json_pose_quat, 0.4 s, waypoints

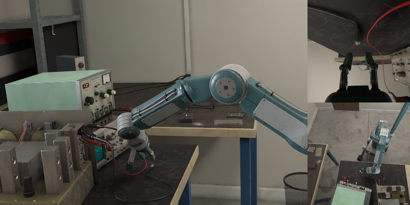R 666 52 916, 20 -61 -76, 95 32 -1, 26. Base. Camera -292 1117 1476, 63 -74 -25, -77 -64 -6
{"arm": {"position": [0.666, 0.052, 0.916], "rotation": [0.276, 0.548, 0.763, -0.205], "gripper": 0.026}, "base": [0.000, 0.000, 0.000]}

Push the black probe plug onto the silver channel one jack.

{"arm": {"position": [0.663, 0.053, 0.874], "rotation": [0.275, 0.559, 0.755, -0.205]}}
